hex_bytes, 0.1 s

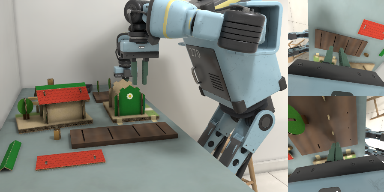R -89 328 1429, 0 100 1, 96 0 27, 1. L -12 175 903, 1 100 0, -96 1 -28, 20. Base. Camera 361, 0 24 97, 100 -1 0

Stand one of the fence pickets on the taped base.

8018007BA800800800FFF800800800800800800D20800800800
